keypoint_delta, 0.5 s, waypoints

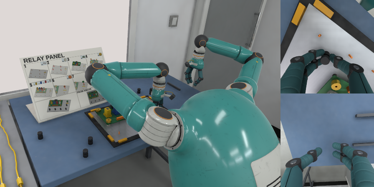R 342 506 1170, -1 100 0, -57 0 82, 24, tips 0 -21 145, 12 20 146, -12 20 146. L 123 598 950, 0 100 0, -39 0 -92, 7, tips 0 12 145, 12 -14 146, -12 -11 146. Base. Camera 623, 4 46 89, 100 -8 0

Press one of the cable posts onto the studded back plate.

R500500500497500504503500496t500500500i500500500m500500500 L536464497502501507496501493t500480490i500517493m500516493 B500500500
